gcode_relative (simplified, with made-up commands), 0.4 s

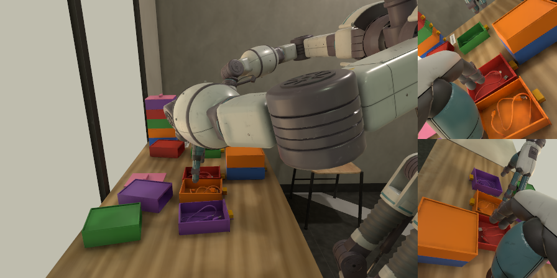R 533 -351 197, -1 0 -100, 34 94 0, 119, tips 22 -19 149, 30 135 151, 6 135 152. L 659 -45 129, 0 0 -100, 3 100 0, 119, tips 22 20 148, 30 -136 150, 6 -136 151. Base. Camera 590 817 509, 3 -95 -31, -100 -2 -3

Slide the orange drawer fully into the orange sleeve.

T1 G91 G1 X-0.5 Y-0.7 Z0.0
T2 G91 G1 X-4.6 Y-3.1 Z-4.7
T2 M100 (thumb) 0.0 -3.6 2.0
T2 M100 (index) 0.0 4.5 2.0
T2 M100 (middle) 0.0 3.0 2.1
